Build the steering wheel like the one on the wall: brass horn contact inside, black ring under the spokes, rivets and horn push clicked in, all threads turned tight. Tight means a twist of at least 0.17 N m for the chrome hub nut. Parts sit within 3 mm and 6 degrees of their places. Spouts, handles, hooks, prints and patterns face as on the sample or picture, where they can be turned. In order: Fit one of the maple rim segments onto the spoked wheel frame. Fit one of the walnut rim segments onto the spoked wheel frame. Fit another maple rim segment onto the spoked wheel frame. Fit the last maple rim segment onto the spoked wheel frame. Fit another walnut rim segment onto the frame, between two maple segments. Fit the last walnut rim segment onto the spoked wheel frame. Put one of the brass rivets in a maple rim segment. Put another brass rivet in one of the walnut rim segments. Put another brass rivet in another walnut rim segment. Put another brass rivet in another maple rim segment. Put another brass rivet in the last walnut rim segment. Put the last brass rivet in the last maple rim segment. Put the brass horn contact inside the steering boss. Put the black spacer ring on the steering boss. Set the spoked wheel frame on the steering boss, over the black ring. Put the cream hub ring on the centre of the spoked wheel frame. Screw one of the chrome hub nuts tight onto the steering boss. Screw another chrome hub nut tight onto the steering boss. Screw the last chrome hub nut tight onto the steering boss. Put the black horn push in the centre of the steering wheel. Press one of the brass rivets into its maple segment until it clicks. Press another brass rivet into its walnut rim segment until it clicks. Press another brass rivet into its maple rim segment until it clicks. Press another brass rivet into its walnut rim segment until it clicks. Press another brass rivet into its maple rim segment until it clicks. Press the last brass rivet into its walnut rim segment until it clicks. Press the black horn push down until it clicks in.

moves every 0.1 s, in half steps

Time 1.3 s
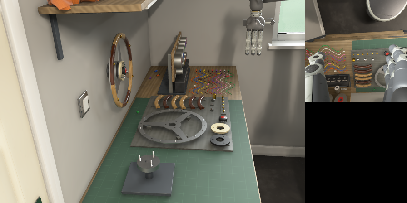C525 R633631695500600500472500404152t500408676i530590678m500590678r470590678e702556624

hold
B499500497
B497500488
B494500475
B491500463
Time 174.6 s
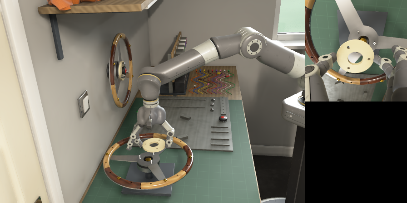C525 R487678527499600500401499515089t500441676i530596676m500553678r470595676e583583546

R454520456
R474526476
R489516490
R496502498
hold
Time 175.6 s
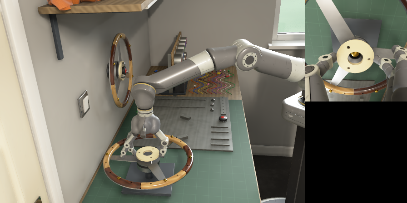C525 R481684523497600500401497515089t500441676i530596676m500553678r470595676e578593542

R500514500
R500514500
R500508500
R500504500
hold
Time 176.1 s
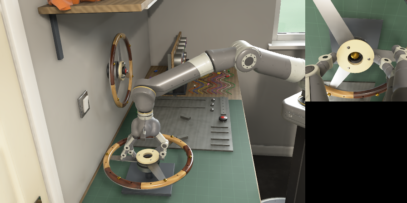C525 R481686523497600500401497515089t500441676i530596676m500553678r470595676e577594542

hold
R501498498t500515499i500499500m500477497
R500496500t500505500m500492500
R500490500t500499500i500501500m500501500
R500486500t500498500i500501500m500502500
R500478500t500497501m500502500
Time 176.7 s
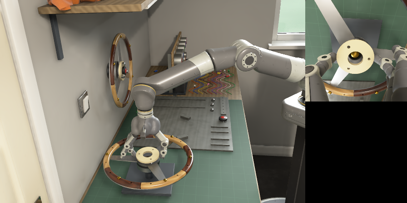C525 R481684523497600500401497515094t500438676i530596676m500556678r470595676e577594542

R500474500
R500482500
Rt500497500i500514492m500508500r500515492
Rt500496499i500521487r500520489
Rt500497499i500520487r500520488
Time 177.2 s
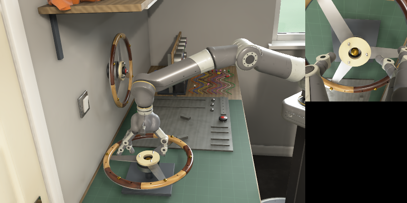C525 R481681523497600500401497515105t500434676i530611667m500563678r470610668e578593542

R503496504502498501500t500493499i500517487m500495500r500518486
R506486510t500501500m500488500r500512490
R514476522500494500500t500503500m500488500
R532480553500486500500t500509500m500488499
R552490582500480500500t500511500m500488493
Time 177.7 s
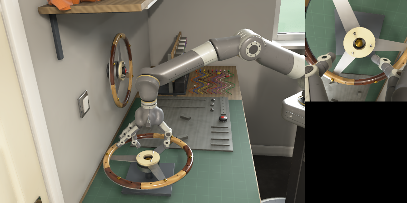C525 R487678531497600501400497507089t500436676i530624657m500549677r470624657e582584545

R562494598498478499500t500511500m500488488
R564496603499476497500t500510500m500487484
R566498604501474498500t500509500m500489489e542438562
R566500604501474498500t500509498m500490494
R566498604501474498500t500511490m500491498
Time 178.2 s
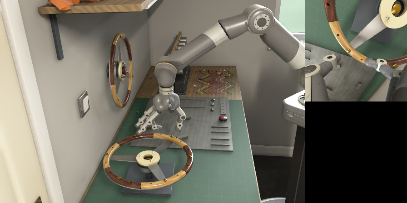C525 R505677560497600500402497482056t500451675i530624657m500529661r470625657e594565562

R564498603501476498500t500512486m500494499
R564498603501476498500t500512484m500496499
R566500604501476498500t500511489m500498500
R564500603500476500500t500508495
R564500603500474500500t500506499
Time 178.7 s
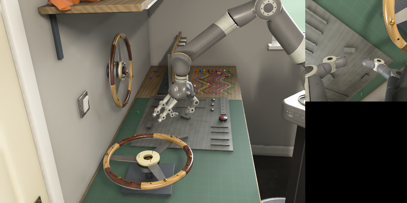C525 R522677589496600499409496459033t500468657i530624657m500524660r470625657e606555575

R564498603501474498500t500505501
R564498603501476498500t500502501
R564500603501476498500t500504500
R564500603501476498500
R564500603501476498500
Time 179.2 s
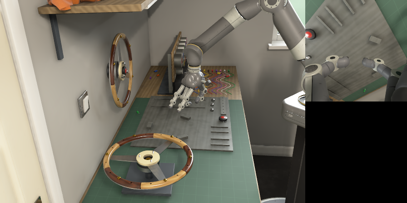C525 R540677618497600498422497438028t500473658i530624657m500524660r470625657e616550587

R564500603501474498500t500501500
R564500603501474498500
R564500603500476500500
R564500603500476500500
R564502603501474498500
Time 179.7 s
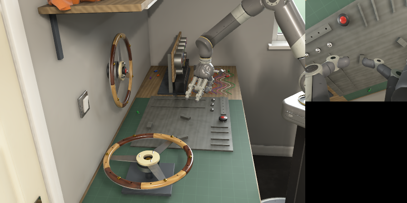C525 R558677646497600498440497420027t500474658i530624657m500524660r470625657e624550599

R562512602501474498500
R558528596500478500500
R547562578500482500500e504532562
R534592554502486501500e492544565
R519606531503492499500
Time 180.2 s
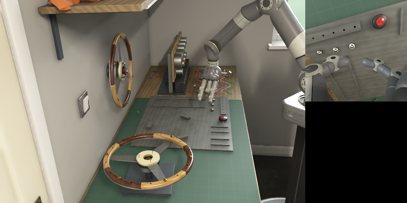C525 R572693668498600497455496411027t500474658i530624657m500524660r470625657e626558615

R508604515503496499500
R502582505
R500554500
R499526497
hold
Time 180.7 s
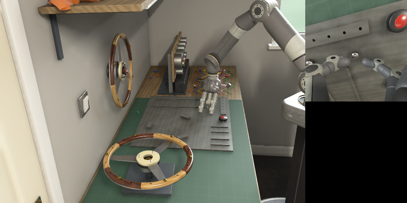C525 R572709669499600498456497410027t500474658i530624657m500524660r470625657e620568623

R501500498
hold
R500502500
R500512500
R500522500
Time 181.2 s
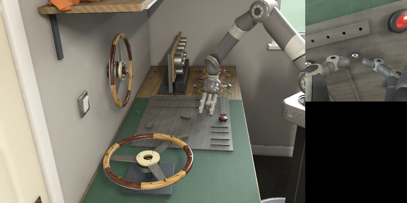C525 R572711669499600498456497410027t500474658i530624657m500524660r470625657e620568623

R500524500
R498520499
R500512500499500502500
R500504500
hold
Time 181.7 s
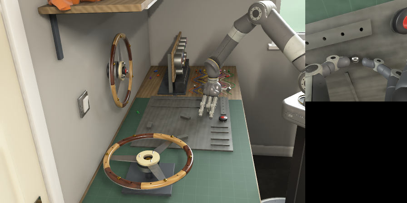C525 R572715669498600497456497410027t500474658i530624657m500524660r470625657e619571625

hold
Rt500504500m500496500
Rt500505500m500495500
Rm500495500
Rt500504500m500495500
Rt500503500m500495500
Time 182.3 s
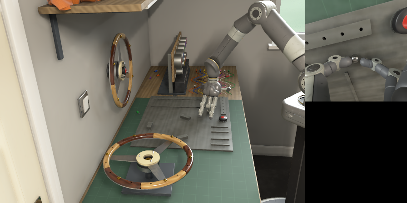C525 R572714669498600497456497410017t500478658i530624657m500519660r470625657e619571625

Rt500503500m500495500
Rt500498500m500495500
Rt500500499m500499499
Rt500502498i500498502m500497498r500498502
Rt500504498i500493506m500497498r500494505
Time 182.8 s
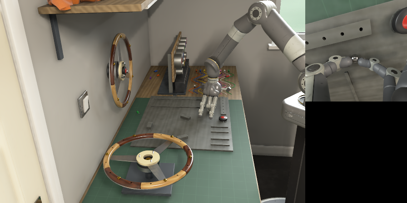C525 R572714669498600497456497410013t500479658i530624657m500515660r470624657e619571625

Rt500504498m500495498r500493506
Rt500505498i500492506m500494497r500492506
Ri500492506m500493497r500492506
Rt500505498i500492506r500492506
Ri500492505r500492505
